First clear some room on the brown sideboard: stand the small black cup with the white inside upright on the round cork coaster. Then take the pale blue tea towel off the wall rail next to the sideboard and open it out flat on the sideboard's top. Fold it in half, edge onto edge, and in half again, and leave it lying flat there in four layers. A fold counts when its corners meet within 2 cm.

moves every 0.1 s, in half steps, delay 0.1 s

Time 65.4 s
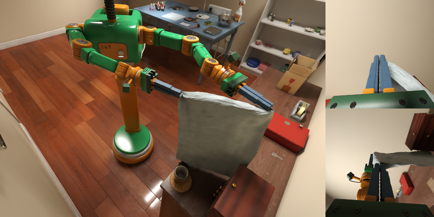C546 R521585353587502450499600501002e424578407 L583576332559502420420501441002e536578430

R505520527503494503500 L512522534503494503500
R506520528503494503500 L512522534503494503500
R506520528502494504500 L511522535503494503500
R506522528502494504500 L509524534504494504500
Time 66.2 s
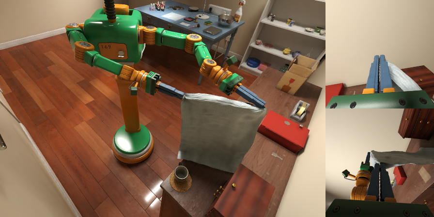C546 R526596363591509459492600504002e425581408 L589587345565509425425501434002e541581440

R503526523502494504500 L508526527503494503500
R502522521503494506500 L506522525503496503500
R500516517 L505516521503496503500
R499508513500498503500 L503510514
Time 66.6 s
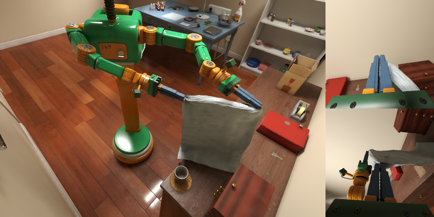C546 R528602367592513462488599505002e426583408 L591593350567513427427501432002e542582444

R496504507
hold
hold
R494496503
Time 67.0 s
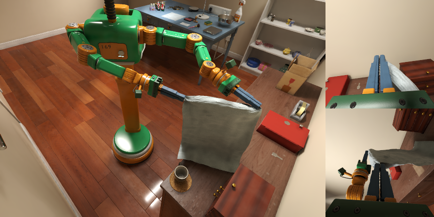C546 R528603367592514463487599505002e426584409 L592594350568513428427501431002e542582445

hold
hold
hold
hold
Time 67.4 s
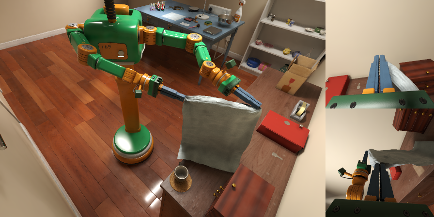C546 R528603367592514463487599505002e426584409 L592594350568513428427501431002e542582445

hold
R494500503 L496500504
R493510504e501516501 L496512504e500514497
R493526504e501530501 L497528503e500530497
R494540503e503544503 L497540503e498538496
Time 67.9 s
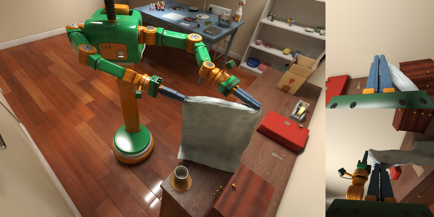C546 R528604367592514463487599505002e426585408 L592596351568513428427501431002e542583445

R496542502e504548504 L499542501e498538496
R496534504e503540503 L499534501e498534496
R496530504e503532503 L497528503e500532497
R493528504e503532500 L496526504e500536497
